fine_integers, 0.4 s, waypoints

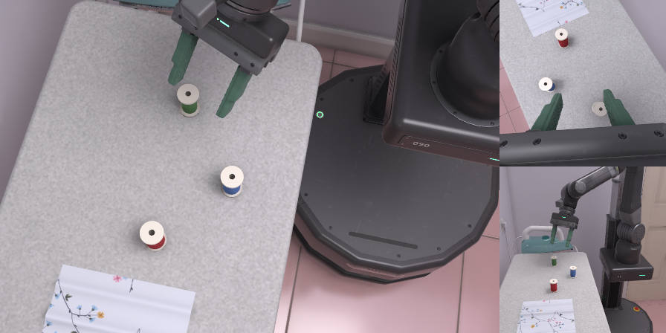R 279 -402 1008, 44 -25 -86, -39 -92 7, 58. Camera 581 -313 1633, -33 -2 -94, -20 98 5
27854,-40174,100823,28284,-5466,7471,5796

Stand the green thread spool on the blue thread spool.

23401,-41849,95849,27731,-9053,6747,5796
